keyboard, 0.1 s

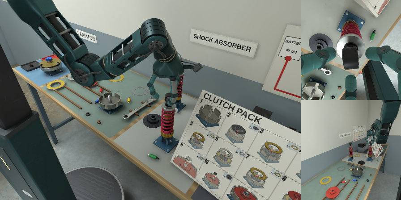R 56 401 560, 0 100 0, -66 0 -75, 50, tips 0 -33 153, 29 17 153, -28 16 153. Base. Camera 1442, 0 60 80, 100 0 0

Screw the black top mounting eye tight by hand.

> q2 x9 thumb 0 3 -1 index -4 -2 -1 middle 4 -2 -1
